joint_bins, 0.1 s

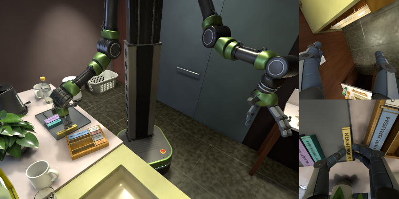R joints 59 2 64 -41 -75 -71, 196 -551 63, 0 1 -100, 90 44 0, 13, tips 0 -15 145, 12 14 146, -12 15 146. L joints 0 37 56 0 -104 0, 727 220 305, 48 0 -88, -88 0 -48, 126, tips 0 75 145, 12 -74 147, -12 -74 147. Torso joints 821. Base. Camera 1002 -383 711, -78 32 -54, 35 94 6

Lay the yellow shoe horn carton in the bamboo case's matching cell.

128 128 128 128 129 129 29 128 128 128 128 128 128 128 128 128 128 128 128 128 128 128 255 128 128 128 128 128 128 128 128 128 128 128 128 128
